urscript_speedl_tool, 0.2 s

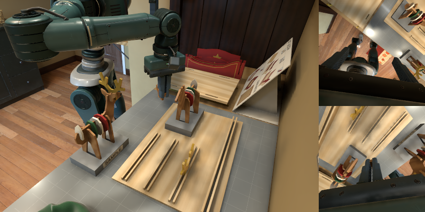R 20 324 554, 0 100 0, -89 0 -45, 5. L -17 169 898, 0 100 0, -8 0 -100, 110. Base. Camera 543, 1 56 83, 100 -2 0

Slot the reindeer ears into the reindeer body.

speedl(in_tool([-0.013, -0.107, -0.076, -0.05, 0.00, -0.70]), a=5) # right
rq_move(255) # right
speedl(in_tool([0.000, 0.000, 0.000, 0.00, 0.00, 0.00]), a=5) # left
rq_move(0) # left
set_base([0.000, 0.000, 0.00])
